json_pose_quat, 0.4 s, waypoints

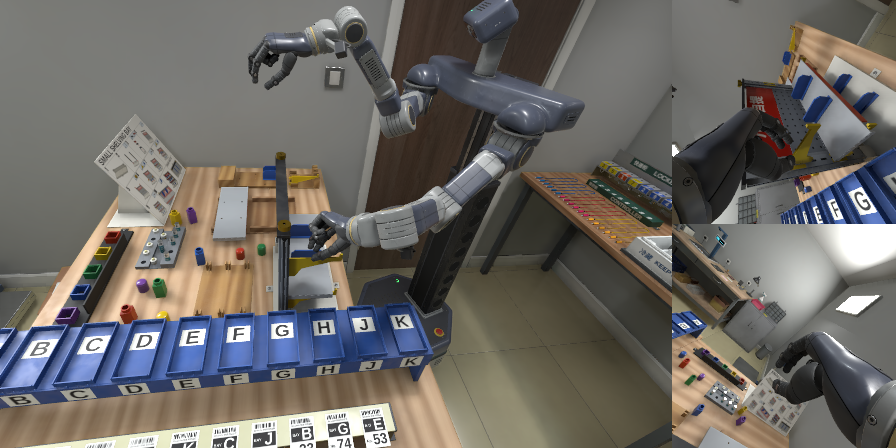R 702 -60 1390, 46 -22 -86, 86 -13 49, 17, tips 15 31 124, 23 63 126, 6 63 125, -10 40 66, -21 39 60. L 681 254 1106, 59 -23 -78, 30 95 -5, 16, tips 15 -31 124, 24 -62 125, 7 -63 125, -10 -40 65, -21 -39 60. Base. Camera 928 742 1610, -41 -68 -61, -89 44 10
{"right": {"position": [0.702, -0.060, 1.390], "rotation": [0.238, 0.744, 0.613, 0.113], "gripper": 0.017, "thumb": [0.015, 0.031, 0.124], "index": [0.023, 0.063, 0.126], "middle": [0.006, 0.063, 0.125], "ring": [-0.010, 0.040, 0.066], "little": [-0.021, 0.039, 0.060]}, "left": {"position": [0.681, 0.254, 1.106], "rotation": [0.325, 0.135, 0.933, -0.074], "gripper": 0.016, "thumb": [0.015, -0.031, 0.124], "index": [0.024, -0.062, 0.125], "middle": [0.007, -0.063, 0.125], "ring": [-0.010, -0.040, 0.065], "little": [-0.021, -0.039, 0.060]}, "base": [0.000, 0.000, 0.000]}

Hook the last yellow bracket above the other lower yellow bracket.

{"right": {"position": [0.651, -0.155, 1.283], "rotation": [0.184, 0.833, 0.497, 0.159], "middle": [0.006, 0.062, 0.125]}, "left": {"position": [0.679, 0.252, 1.137], "rotation": [0.328, 0.122, 0.934, -0.075], "ring": [-0.010, -0.040, 0.066], "little": [-0.021, -0.039, 0.059]}}
